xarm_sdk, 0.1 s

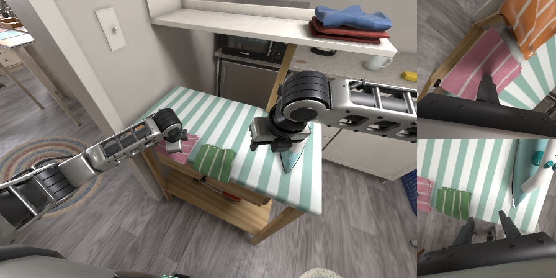R 408 -102 1018, 30 0 -95, 18 -98 5, 54. L 489 190 877, 38 10 -92, 89 24 40, 0. Base. Head 9 49. Camera 117 12 1355, 65 10 -75, 15 -99 0
right.set_servo_cartesian([407.7, -102.3, 1017.5, 176.8, -17.4, 11.4])
right.set_gripper_position(420)
left.set_servo_cartesian([488.8, 190.2, 877.0, 156.7, 0.0, 105.1])
left.set_gripper_position(0)
base.move(0.0, 0.0, 0.0)
head.move(8.6, 48.7)

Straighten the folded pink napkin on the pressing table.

right.set_servo_cartesian([407.9, -102.2, 1017.4, 176.8, -17.4, 11.4])
left.set_servo_cartesian([487.2, 190.0, 877.0, 157.0, -0.2, 105.1])
left.set_gripper_position(3)
base.move(-0.1, 0.0, 0.0)
